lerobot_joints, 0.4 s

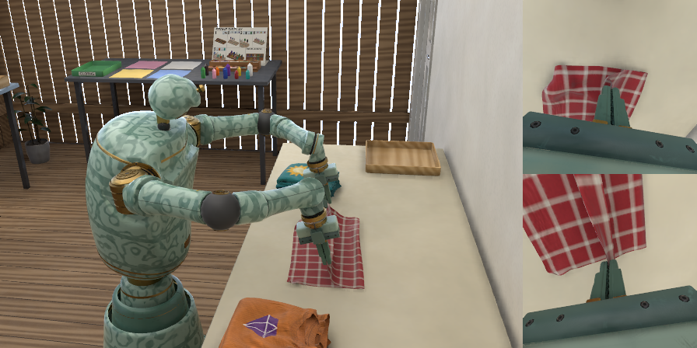R joints 112 32 -105 89 -120 84 -58, 619 -162 80, 26 0 -97, 96 5 26, 2. L joints 99 42 -86 97 105 -99 -2, 598 211 82, 25 0 -97, 97 4 25, 2. Torso joints 221. Base. Camera 685 -1489 919, -17 90 -40, 98 17 -3
{"right_j1.pos": 111.9, "right_j2.pos": 31.7, "right_j3.pos": -105.5, "right_j4.pos": 89.4, "right_j5.pos": -120.1, "right_j6.pos": 84.2, "right_j7.pos": -57.8, "right_grip.pos": 2, "left_j1.pos": 98.9, "left_j2.pos": 41.9, "left_j3.pos": -86.4, "left_j4.pos": 96.5, "left_j5.pos": 105.0, "left_j6.pos": -99.3, "left_j7.pos": -1.7, "left_grip.pos": 1, "t1.pos": 221.5, "forward.pos": 0.0, "left.pos": 0.0, "turn_left.pos": 0.0}

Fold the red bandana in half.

{"right_j1.pos": 111.1, "right_j2.pos": 34.8, "right_j3.pos": -106.3, "right_j4.pos": 97.6, "right_j5.pos": -126.6, "right_j6.pos": 81.4, "right_j7.pos": -49.4, "right_grip.pos": 0, "left_j1.pos": 96.9, "left_j2.pos": 45.6, "left_j3.pos": -86.9, "left_j4.pos": 105.6, "left_j5.pos": 97.0, "left_j6.pos": -96.2, "left_j7.pos": 3.1, "left_grip.pos": 0, "t1.pos": 221.5, "forward.pos": 0.0, "left.pos": 0.0, "turn_left.pos": 0.0}
